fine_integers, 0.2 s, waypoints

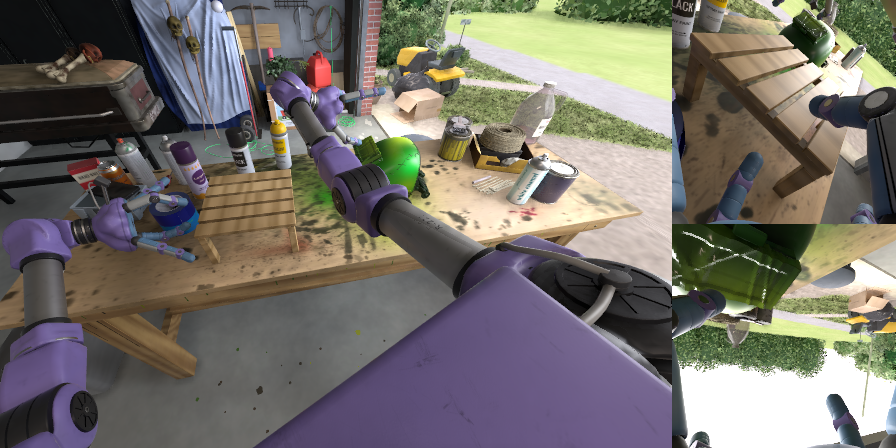R 806 -554 245, 7 -86 -50, 82 -24 53, 156, tips 0 -88 179, 146 0 157, 0 88 179, -146 0 157. L 736 57 146, 4 -96 -26, -21 -27 94, 76, tips 0 48 179, 143 0 160, 0 -48 179, -143 0 160. Camera 88 -42 630, 59 -37 -72, -53 -85 0
80640,-55437,24486,18796,10223,-4982,15568,0,-8757,17867,14603,1,15727,-1,8772,17900,-14616,-1,15711,73588,5684,14622,18346,-1589,1864,7637,0,4813,17893,14295,0,16032,-1,-4784,17871,-14294,0,16033

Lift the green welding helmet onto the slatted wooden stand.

77037,-57579,21284,20463,12513,-6522,15579,0,-8764,17866,14611,-1,15713,-1,8786,17900,-14645,-1,15737,73624,5582,12787,17642,-977,2279,7630,0,4803,17916,14722,0,15611,-1,-4763,17890,-14720,0,15612
